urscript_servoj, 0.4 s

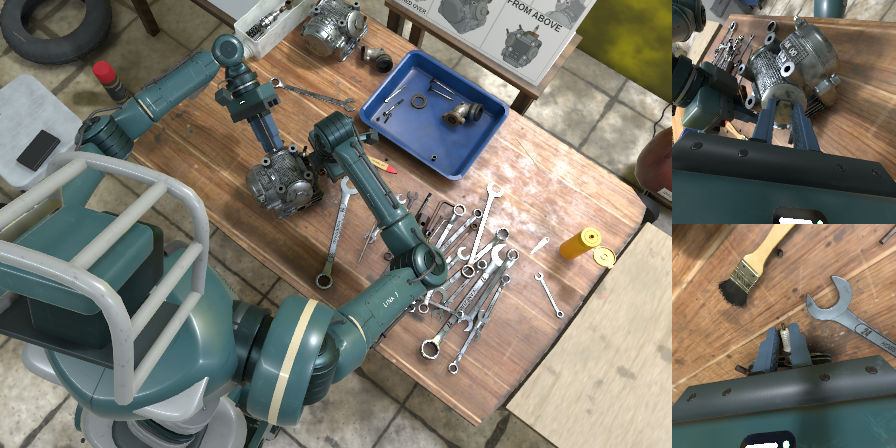R joints 53 29 -57 97 58 -99 -84, 482 -122 22, 7 7 -99, -66 -74 -10, 15. L joints 62 13 -56 56 109 -100 35, 468 -1 88, -56 -62 -55, -14 72 -68, 22. Torso joints 225. Base. Camera 18 -276 1098, 30 8 -95, 31 -95 2
servoj([0.9335, 0.5070, -0.9942, 1.6854, 1.0188, -1.7252, -1.4697]) # right
rq_move(220) # right
servoj([1.0817, 0.2214, -0.9697, 0.9846, 1.9110, -1.7470, 0.6172]) # left
rq_move(205) # left
set_torso([0.225])
set_base([0.000, 0.000, 0.0000])

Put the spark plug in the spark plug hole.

servoj([0.9173, 0.5327, -0.9899, 1.7171, 1.0186, -1.7166, -1.4676]) # right
rq_move(221) # right
servoj([1.0800, 0.2199, -0.9695, 0.9878, 1.9099, -1.7444, 0.6043]) # left
rq_move(232) # left
set_base([0.000, 0.000, -0.0001])
